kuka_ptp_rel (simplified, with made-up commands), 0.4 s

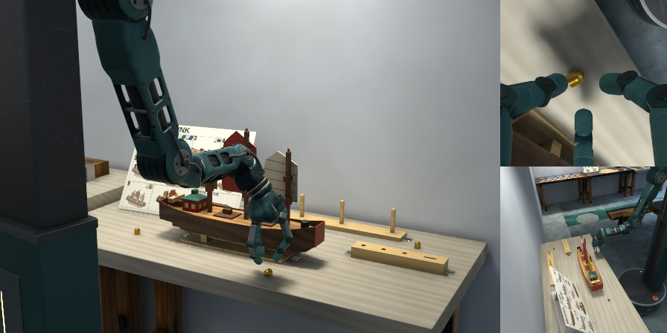R joints -9 14 72 -38 -71 -107, 493 -3 798, 0 0 -100, -55 83 0, 35, tips 0 -26 152, 22 13 153, -22 13 152. Torso joints 769. Base. Camera -655 -932 1377, 74 63 -24, 65 -76 0

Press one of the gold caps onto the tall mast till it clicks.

PTP_REL {A1 0.00, A2 1.22, A3 -7.13, A4 -1.43, A5 4.60, A6 3.97}
GRIP(34.7)
